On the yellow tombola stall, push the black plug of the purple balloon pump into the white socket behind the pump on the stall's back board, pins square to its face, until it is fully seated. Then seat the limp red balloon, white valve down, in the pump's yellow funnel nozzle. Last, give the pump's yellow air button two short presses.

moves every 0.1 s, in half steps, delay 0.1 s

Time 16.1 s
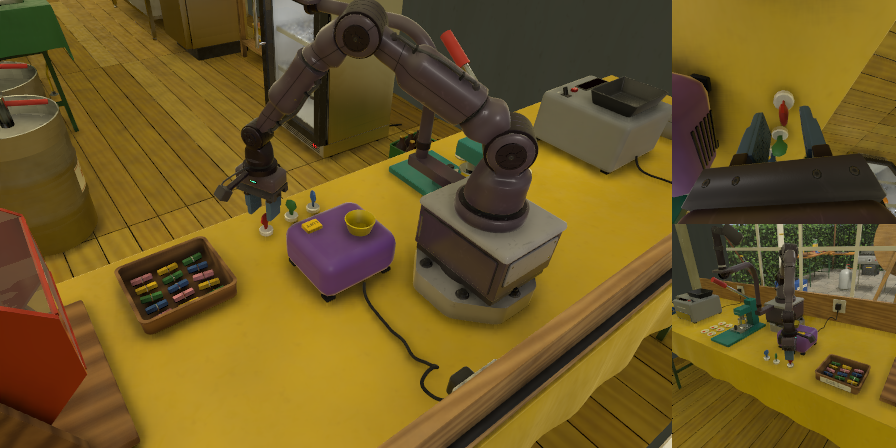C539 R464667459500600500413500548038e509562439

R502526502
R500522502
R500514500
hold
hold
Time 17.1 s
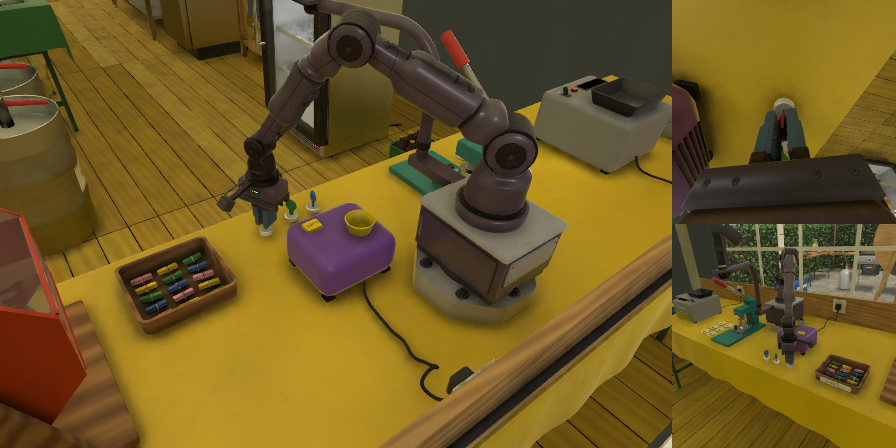C539 R465672459500600500413500549011e507565440

hold
R500474500
R500446498
R504422498
R512408495
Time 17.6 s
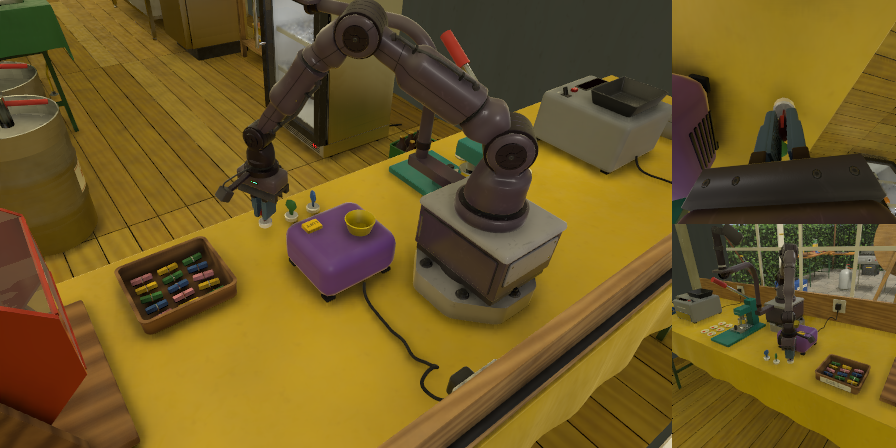C539 R465662459500600500413500549011e512558438

R525404487
R541410478
R557420473e571432483
R569432467
R580456460
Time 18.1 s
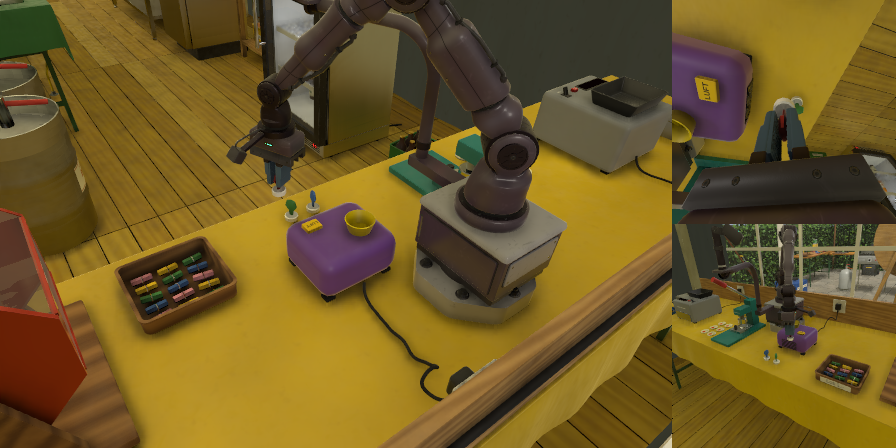C539 R478638452499600500413499549011e530539432

R588480456
R592496454
R594504454
R594508454
R590508456
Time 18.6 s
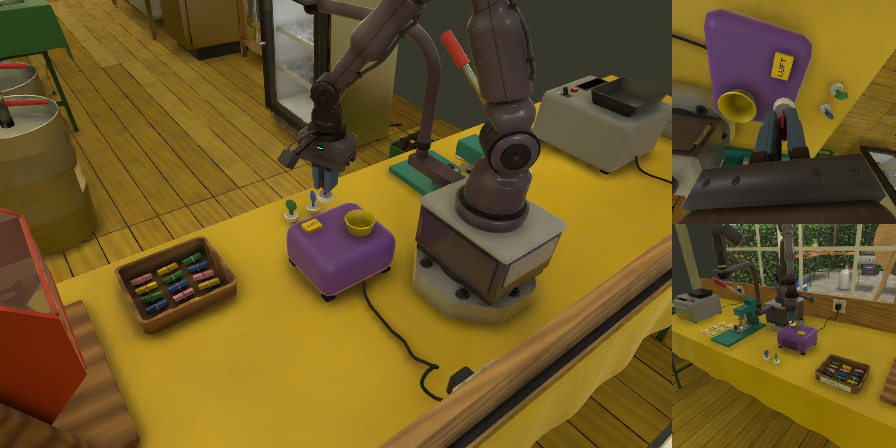C539 R503636440500600500413499549011e548529427

R572506465
R553506474
R529504485
hold
hold
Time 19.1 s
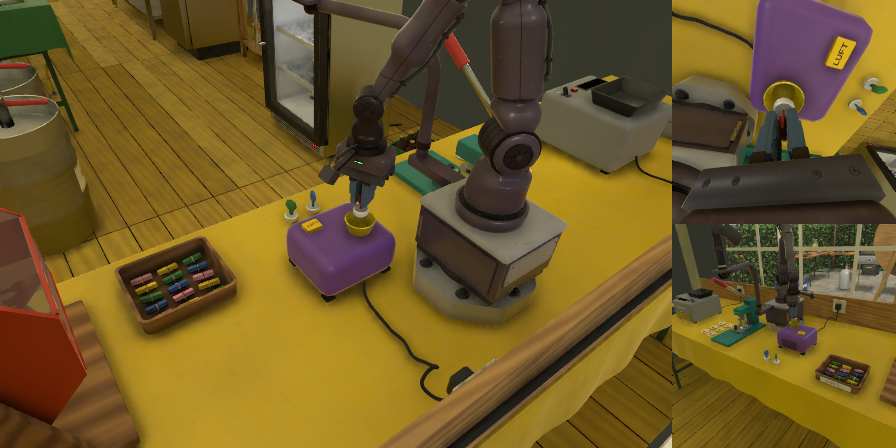C539 R515637434500600500413500549011e557527426

hold
hold
R498516498
R498532496
R500538498
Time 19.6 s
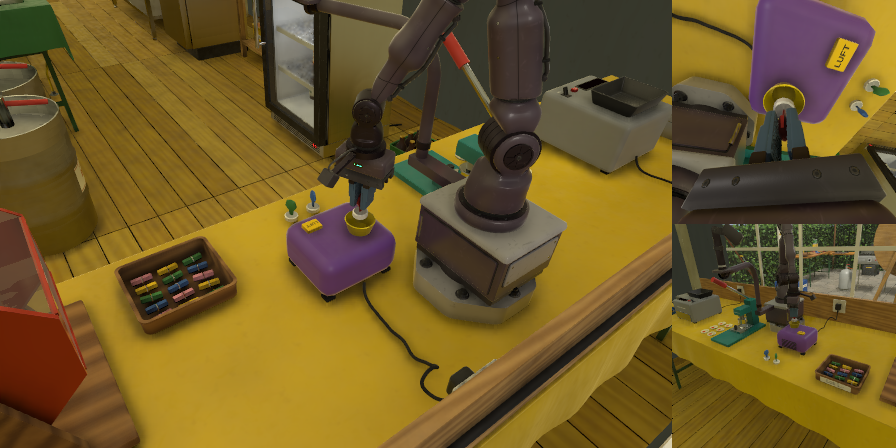C539 R514641433500600500413500549011e553528426

R500534500
R500524500
R500514500
R500506500
hold
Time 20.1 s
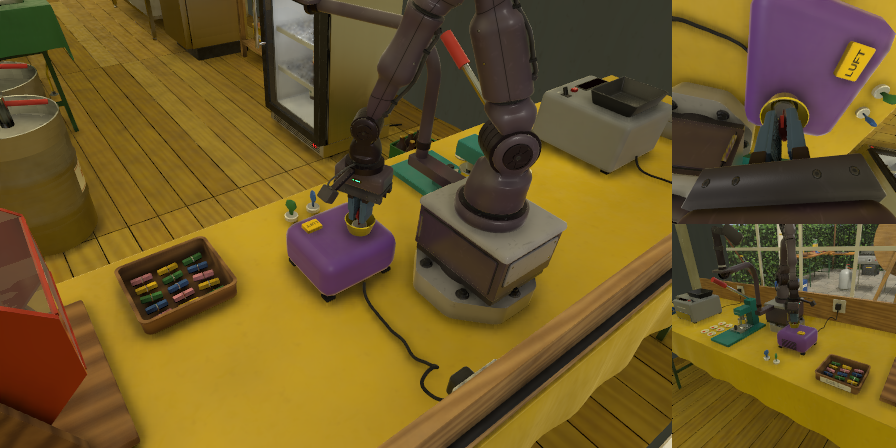C539 R514647433500600500413500549011e546530426

hold
R500502500500502500517
hold
hold
hold
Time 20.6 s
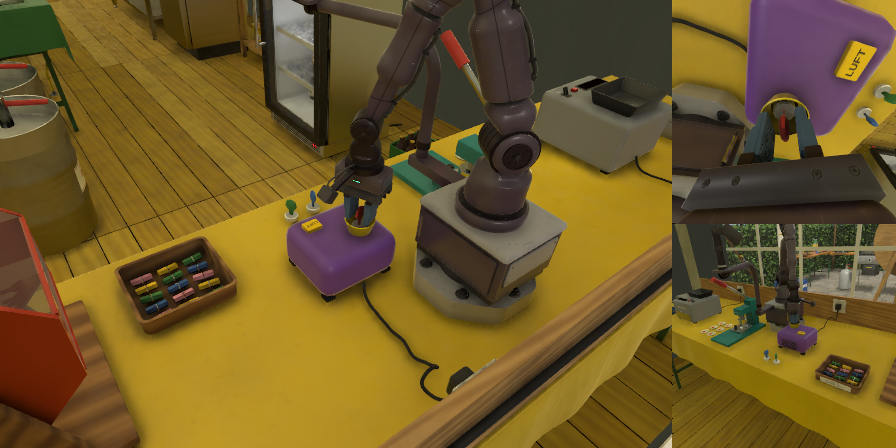C539 R514647433500600500413500549028e545530426

R500488500
R500470500
R490456500
R472448499
R450464500500500500472
